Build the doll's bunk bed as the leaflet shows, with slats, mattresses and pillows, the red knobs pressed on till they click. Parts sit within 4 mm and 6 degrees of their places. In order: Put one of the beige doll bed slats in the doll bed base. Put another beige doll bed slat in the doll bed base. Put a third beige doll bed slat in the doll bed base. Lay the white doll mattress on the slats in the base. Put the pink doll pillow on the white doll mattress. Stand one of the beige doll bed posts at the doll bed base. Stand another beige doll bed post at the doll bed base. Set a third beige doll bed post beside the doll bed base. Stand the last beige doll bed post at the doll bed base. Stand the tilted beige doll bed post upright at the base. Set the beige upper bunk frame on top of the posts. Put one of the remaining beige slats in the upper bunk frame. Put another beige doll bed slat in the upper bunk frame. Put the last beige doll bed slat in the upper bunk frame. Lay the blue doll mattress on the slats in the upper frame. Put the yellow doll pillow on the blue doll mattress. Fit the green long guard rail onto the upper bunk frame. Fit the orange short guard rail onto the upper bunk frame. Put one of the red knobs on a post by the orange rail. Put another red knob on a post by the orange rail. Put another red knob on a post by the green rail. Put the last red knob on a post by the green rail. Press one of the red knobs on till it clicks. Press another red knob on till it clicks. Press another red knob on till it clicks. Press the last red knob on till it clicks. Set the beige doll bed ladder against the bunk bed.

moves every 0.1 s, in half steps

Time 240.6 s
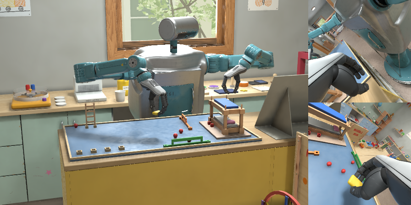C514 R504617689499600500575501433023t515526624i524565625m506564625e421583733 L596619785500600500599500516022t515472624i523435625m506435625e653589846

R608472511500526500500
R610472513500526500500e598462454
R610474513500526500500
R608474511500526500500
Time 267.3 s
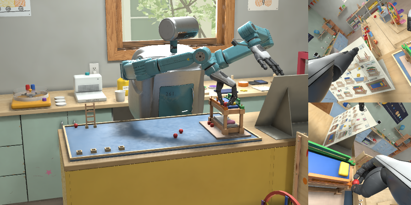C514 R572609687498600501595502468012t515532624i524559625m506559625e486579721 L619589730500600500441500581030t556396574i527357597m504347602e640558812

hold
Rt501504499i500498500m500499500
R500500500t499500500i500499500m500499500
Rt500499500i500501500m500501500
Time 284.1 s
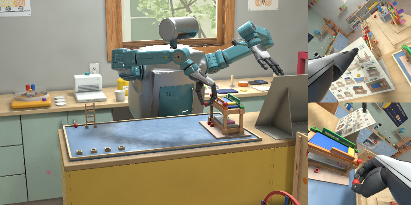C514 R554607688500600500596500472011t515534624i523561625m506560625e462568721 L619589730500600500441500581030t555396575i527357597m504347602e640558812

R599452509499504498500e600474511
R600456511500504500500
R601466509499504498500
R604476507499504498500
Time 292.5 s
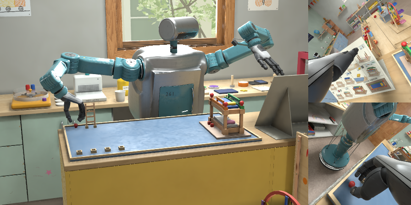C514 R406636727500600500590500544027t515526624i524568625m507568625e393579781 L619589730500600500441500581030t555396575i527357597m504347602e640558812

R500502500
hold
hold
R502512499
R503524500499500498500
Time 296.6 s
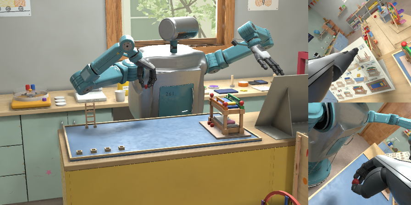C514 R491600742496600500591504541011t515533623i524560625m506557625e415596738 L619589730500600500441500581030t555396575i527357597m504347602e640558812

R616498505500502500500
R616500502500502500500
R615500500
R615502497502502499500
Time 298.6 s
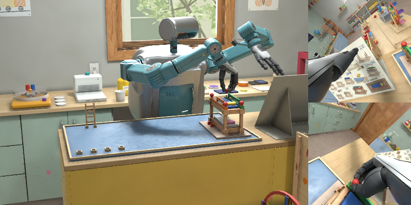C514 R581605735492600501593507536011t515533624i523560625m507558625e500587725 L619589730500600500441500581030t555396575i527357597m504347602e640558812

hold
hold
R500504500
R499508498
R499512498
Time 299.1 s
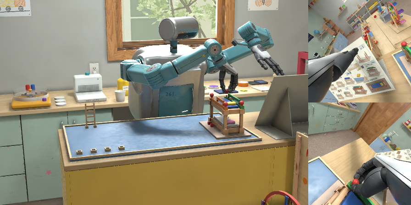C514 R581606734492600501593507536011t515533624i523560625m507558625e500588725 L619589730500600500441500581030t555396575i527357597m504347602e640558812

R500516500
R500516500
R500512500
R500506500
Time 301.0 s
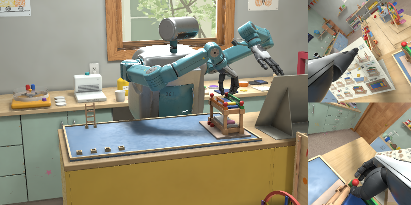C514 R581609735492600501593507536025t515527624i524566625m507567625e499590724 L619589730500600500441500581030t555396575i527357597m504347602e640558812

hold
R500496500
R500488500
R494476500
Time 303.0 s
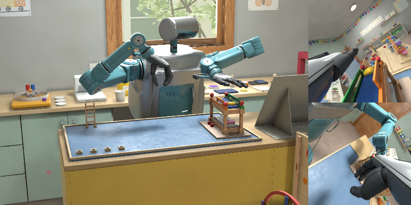C514 R505596731503598479595503530025t515527624i524566625m507567625e424594730 L579611709517586452449550570030t555396575i527357597m504347602e619565782

R388510494492502497500 L464546484486502496500
R391512494493502498500 L482534492493500498500e476518479
R395510496493502498500 L495524497
R400508498493502498500e421420671 L497520500
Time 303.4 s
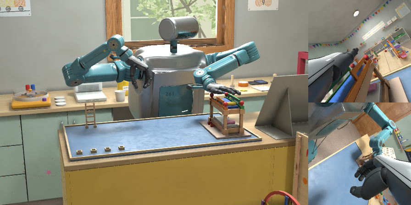C514 R479599729506596473596502529025t515527624i524566625m507567625e399586759 L572620706519581445451557566030t555396575i527357597m504347602e614570776

R398508496492502497500e455440654 L501524502
R393510493490502495500 L503532500
R390514493492502497500 L503532497499500498500
R390514493493502498500
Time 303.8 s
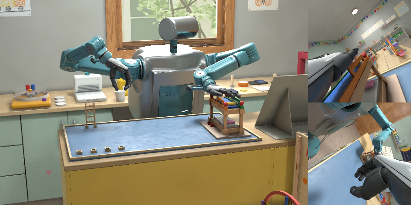C514 R457601729509594467596500528025t515527624i524566625m507567625e392578789 L572622706518583447450554568030t555396575i527357597m504347602e614571776

R391516492492502499500
R391518492492502499500
R396520493492502499500
R404522494493502498500
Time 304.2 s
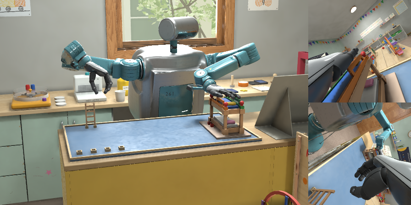C514 R434604728511591461597499526025t515527624i524566625m507567625e392580801 L572622706517584449450552569030t555396575i527357597m504347602e614571776

R429522495494502500500
R458520494
R480514496500500503500
hold
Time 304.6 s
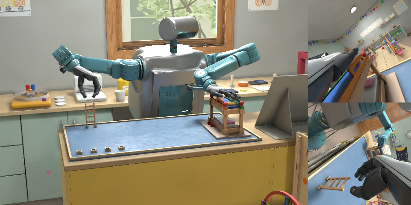C514 R424608727512590458597499525025t515527624i524566625m507567625e393582804 L572622706517584449450552569030t555396575i527357597m504347602e614571776

hold
hold
hold
hold
R502500496
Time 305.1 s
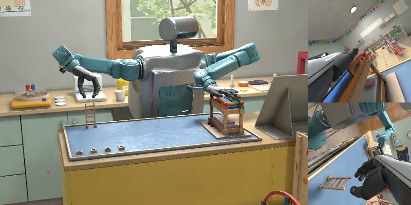C514 R423608727511590458597500525025t515527624i524566625m507567625e393582804 L572622706517584449450552569030t555396575i527357597m504347602e614571776

R503500495
hold
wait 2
Rt500498501i500504501m500498499
Rt500488502i499515503m499488491
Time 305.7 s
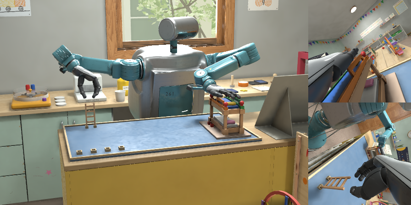C514 R424608727511590458597500525026t515526624i524567625m507567625e392582804 L572622706517584449450552569030t555396575i527357597m504347602e614571776

Rt500476502i496525502m498481474
Rt500469499i495532498m499479457
Rt500473497i495525496m499488461
Rt500482496m501496478
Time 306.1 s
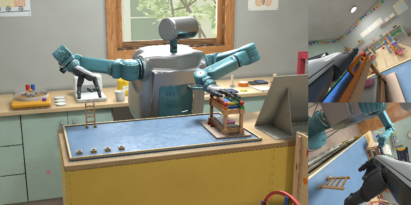C514 R424608727511590458597500525059t515497625i519600626m505543585e392582804 L572622706517584449450552569030t555396575i527357597m504347602e614571776

Ri496506498m501498492
Rm501500496
Rt500498500
hold
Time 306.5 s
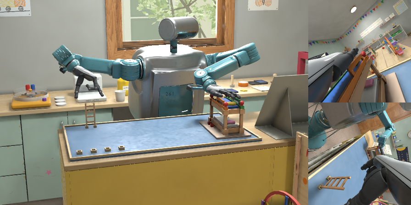C514 R424608727511590458597500525072t515488623i515606624m506543575e392582804 L572622706517584449450552569030t555396575i527357597m504347602e614571776

hold
R502508499t500505501i500499500 L506510498
R502516499t500512502i500494502 L506498498
R499518498i500489501 L506478498488502495500
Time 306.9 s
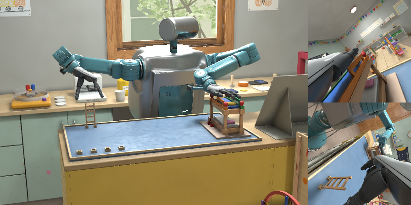C514 R424610727511590458597500525067t515492624i515604624m506543575e393583804 L572622706518584448450553569030t555396575i527357597m504347602e614571776

R500516500t500513500i500485501 L510462499490508495500e516476518
R500510500t500510500i500488500 L522462504493524498500e545470543
Rt500509500i500489500 L535476506496536498500
Rt500503500i500496500m500500499 L539496508497540500500
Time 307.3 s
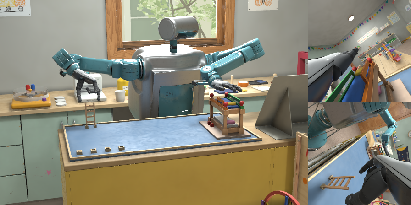C514 R424612726511590458597500525045t515506625i515588625m506543575e392583805 L576615707511581443462557573030t555396575i527357597m505347602e623566784

Rt501512500i501487500m500500497 L535512509498538501500
Rt500504500i500497500m500500499 L522520507500526500500
Rm500500501 L511524504500512500500
R500502500 L503526500
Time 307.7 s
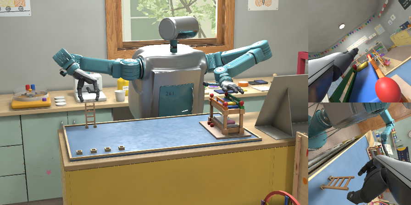C514 R424612726511590458597500525035t515513625i516581626m506543573e392583805 L581618708500581441477557579030t555396575i527357597m505347602e634570793

Rm500500501 L502526499
L502526499e499512493
L500534500e496514490
L500530497
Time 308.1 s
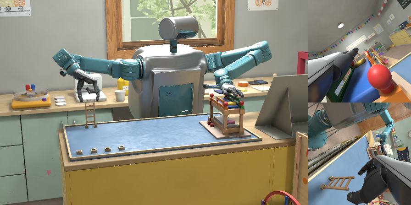C514 R424612727511590458597500525036t515512625i515582625m506543575e392583805 L581621708499582443477555580030t555396575i527357597m505347602e634571793

hold
hold
hold
hold
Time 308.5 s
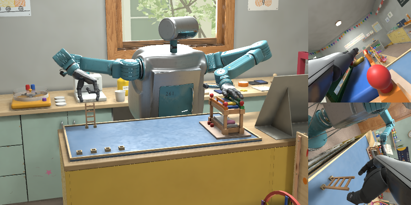C514 R424612727511590458597500525036t515512625i515582625m506543575e392583805 L581622709499584446477552582030t555396575i527357597m505347602e633570793

hold
L505510496
L503498495
L504480489489502499500
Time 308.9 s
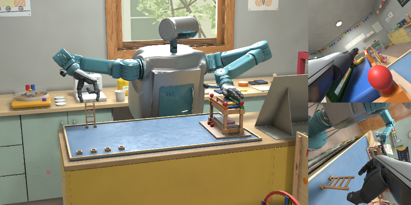C514 R424612726511590458597500525036t515512625i515582625m506543575e392583805 L581622708499583445477553581030t555396575i527357597m505347602e633570793

L503470482494504500500
L504472459504510499500e489474499
L505488437516516497500
L505502418522522494500
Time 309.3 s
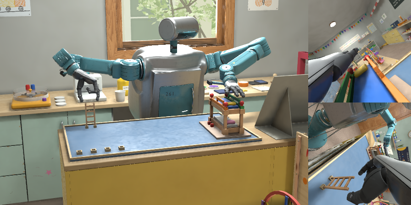C514 R424612727511590458597500525036t515512625i515582625m506543575e393583805 L582618700497586449484550585030t555396575i527357597m505347602e631566792

L506512410526526493500
L506514412523524493500
L504514422520520493500e436492452
L503516428517520493500e445518450
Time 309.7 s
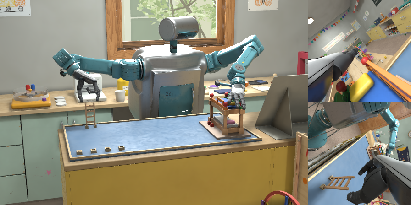C514 R424612726511590458597500525036t515512625i515582625m506543575e392583805 L583622682495595468503532595030t555396575i527357597m505347602e620562783

L503522428516520491500e455556446
L503532436515518492500e464580449
L500534460510512496500e473566463
L498528483504506499500
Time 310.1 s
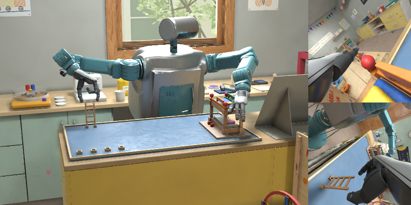C514 R424612726511590458597500525036t515512625i515582625m506543575e393583805 L583628671496597478515522596030t555396575i527357597m505347602e612575774

L499524493
L500524497
L502528499
L500532500
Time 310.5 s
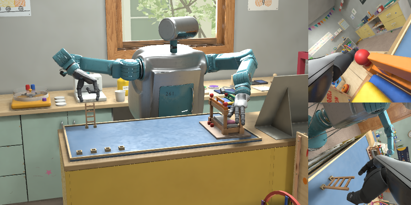C514 R424612727511590458597500525036t515512625i515582625m506543575e392583805 L583631671497598478515522596030t555396575i527357597m505347602e611578773

L499532498
hold
hold
hold
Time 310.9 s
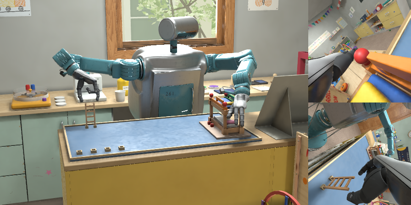C514 R424612727511590458597500525036t515512625i515582625m506543575e392583805 L583631672497598481516519597030t555396575i527357597m505347602e610579772

L503512495
L500496494491500502500
L489470496488508505500
L470446500485520508500
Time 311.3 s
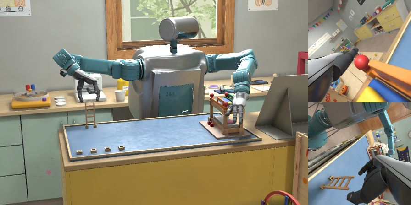C514 R424612726511590458597500526036t515512625i515582625m506543575e393583805 L581628671494597478519522595030t555396575i527357597m505347602e611578773

L444444506484534512500
L424460508485546516500
L417474509486552520500
L414484509487554522500
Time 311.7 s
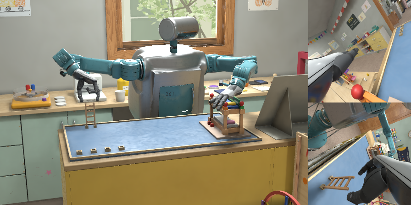C514 R424612726511590458597500525036t515512625i515582625m506543575e393583805 L564619673475593473546536581030t555396575i527357597m505347602e612584773

L419498510489550521500
L427508508492546518500
L449518505493532514500
L471524504497516508500
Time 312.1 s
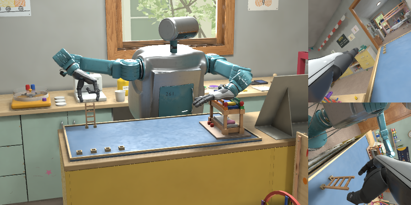C514 R424612726511590458597500525036t515512625i515582625m506543575e393583805 L551621674457588478561546564030t555396575i527357597m505347602e603596768

L490526501500506503500
L499526498
L500528500
L500532500
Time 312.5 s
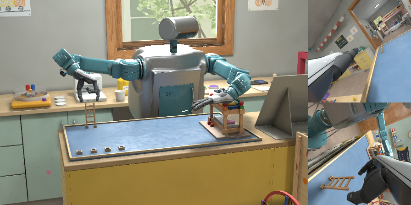C514 R424612727511590458597500525036t515512625i515582625m506543575e393583805 L550624675457588479563546563030t555396575i527357597m505347602e600598768

L500532500
hold
L500526497
hold
